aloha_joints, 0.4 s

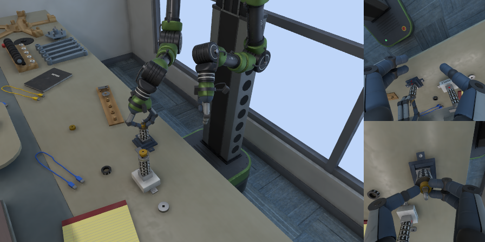R joints -46 21 80 -29 -77 -130, 501 138 95, -4 -1 -100, -100 7 4, 14, tips 0 -16 129, 12 16 131, -12 15 131. L joints 6 -24 142 -29 -89 -137, 323 302 172, 0 0 -100, 55 83 0, 61, tips 0 39 138, 12 -39 139, -12 -38 139. Torso joints 636. Base. Camera 908 947 848, -46 -62 -63, -81 59 1
[0.107, -0.419, 2.472, -0.515, -1.560, -2.391, 0.48, 0.000, 0.039, 0.138, 0.012, -0.039, 0.139, -0.012, -0.038, 0.139, -0.796, 0.364, 1.403, -0.509, -1.343, -2.274, 0.11, 0.000, -0.016, 0.129, 0.012, 0.016, 0.131, -0.012, 0.015, 0.131, 0.636, 0.000, 0.000, 0.000]

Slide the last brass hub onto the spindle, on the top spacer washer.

[0.107, -0.418, 2.471, -0.515, -1.560, -2.391, 0.48, 0.000, 0.040, 0.139, 0.012, -0.039, 0.139, -0.012, -0.038, 0.139, -0.795, 0.363, 1.399, -0.509, -1.337, -2.271, 0.00, 0.000, -0.013, 0.128, 0.012, 0.013, 0.130, -0.012, 0.012, 0.129, 0.637, 0.000, 0.000, 0.000]
